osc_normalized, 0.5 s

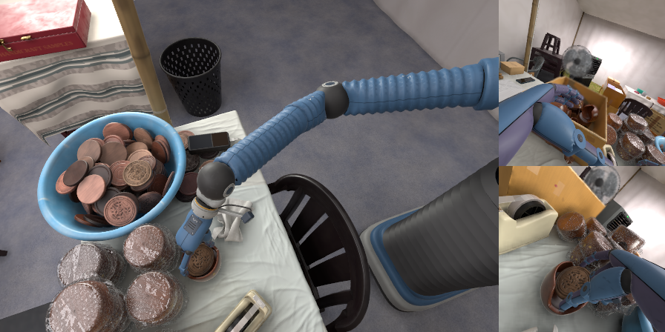R 995 -198 63, 10 12 -99, 83 53 15, 45, tips 19 8 147, 23 105 143, 6 31 68, -9 28 62. L 797 183 339, 65 -65 -38, -72 -69 -5, 116, tips 15 27 139, 23 -111 142, 6 -111 142, -11 -111 137. Camera 891 -9 785, -12 -48 -87, -95 32 -4

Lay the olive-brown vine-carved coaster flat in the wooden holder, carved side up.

[-0.001, -0.001, -0.085, -0.004, -0.012, 0.000, 0.48, 0.000, 0.000, 0.000, 0.000, 0.000, 0.000, 0.000, 0.000, 0.000, 0.000, 0.000, 0.000, -0.005, -0.001, 0.002, 0.000, 0.000, -0.001, -1.00, 0.000, 0.000, 0.000, 0.000, 0.000, 0.000, 0.000, 0.000, 0.000, 0.000, 0.000, 0.000]
